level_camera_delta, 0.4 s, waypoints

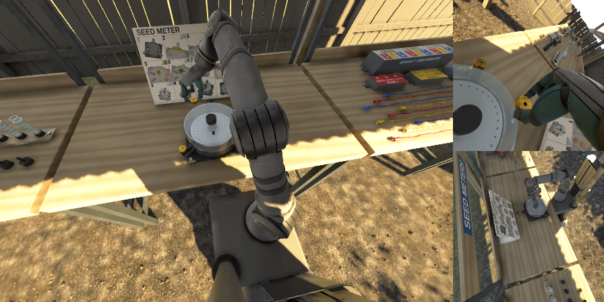R -113 351 429, -2 100 -1, -96 -2 -29, 11, tips 13 23 104, 13 57 105, 5 38 52. Base. Head -10 58. Camera 519, 0 85 53, 100 0 0

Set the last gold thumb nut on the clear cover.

R528571603500503500489t501512497i502488497m500500500 B500500500
